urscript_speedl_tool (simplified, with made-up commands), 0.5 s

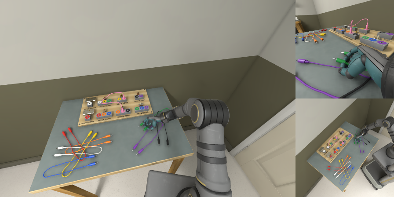R -9 656 384, -50 67 -54, -73 0 68, 0, tips 16 30 90, 17 50 91, 5 37 57. Base. Camera 654, 0 71 70, 100 0 0

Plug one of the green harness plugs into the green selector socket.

speedl(in_tool([0.039, 0.001, -0.035, 0.00, 0.00, 0.00]), a=5)
rq_move(255)
set_thumb([-0.003, -0.009, 0.005])
set_index([-0.004, 0.009, 0.005])
set_middle([0.000, 0.000, -0.005])
set_base([0.000, 0.000, 0.000])
